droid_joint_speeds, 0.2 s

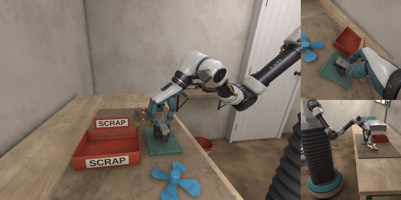R joints 17 27 105 12 -87 27, 499 -400 90, 0 0 -100, 92 -39 0, 21, tips 15 28 125, 24 64 126, 7 64 126, -10 40 66, -21 39 60. Torso joints 423. Base. Camera 759 -69 307, -51 -80 -31, -85 53 2

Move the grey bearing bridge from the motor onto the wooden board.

[0.01, 0.00, 0.00, 0.00, -0.01, 0.00, 0.95, 0.009, 0.064, -0.030, -0.004, -0.019, -0.009, -0.005, -0.018, -0.013, 0.000, -0.002, -0.016, 0.000, 0.003, -0.013, 0.000, 0.000, 0.000, 0.00]
